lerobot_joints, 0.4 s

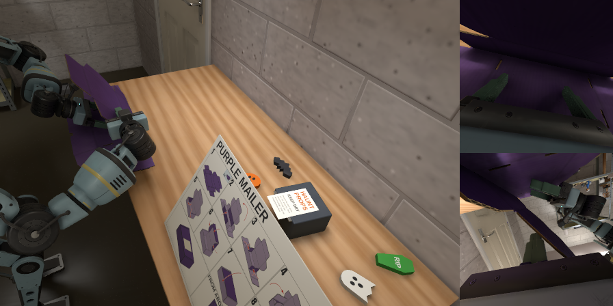R joints 56 22 -26 89 -71 71 -71, 508 -46 125, -5 99 -10, -100 -5 0, 0. L joints 75 34 -91 122 -15 -87 90, 486 98 17, 88 -4 -48, -4 -100 0, 110. Torso joints 398. Base. Camera 418 -890 677, 39 63 -67, 88 -48 6
{"right_j1.pos": 55.8, "right_j2.pos": 21.8, "right_j3.pos": -25.7, "right_j4.pos": 89.3, "right_j5.pos": -70.7, "right_j6.pos": 71.2, "right_j7.pos": -70.6, "right_grip.pos": 0, "left_j1.pos": 74.7, "left_j2.pos": 33.7, "left_j3.pos": -91.4, "left_j4.pos": 122.0, "left_j5.pos": -14.8, "left_j6.pos": -86.6, "left_j7.pos": 90.4, "left_grip.pos": 100, "t1.pos": 397.6, "forward.pos": 0.0, "left.pos": 0.0, "turn_left.pos": 0.0}

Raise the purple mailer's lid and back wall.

{"right_j1.pos": 67.6, "right_j2.pos": 22.4, "right_j3.pos": -23.2, "right_j4.pos": 72.3, "right_j5.pos": -66.2, "right_j6.pos": 79.7, "right_j7.pos": -74.4, "right_grip.pos": 0, "left_j1.pos": 78.1, "left_j2.pos": 33.3, "left_j3.pos": -85.0, "left_j4.pos": 120.9, "left_j5.pos": 8.3, "left_j6.pos": -86.5, "left_j7.pos": 83.8, "left_grip.pos": 100, "t1.pos": 397.1, "forward.pos": -0.1, "left.pos": 0.0, "turn_left.pos": 0.0}
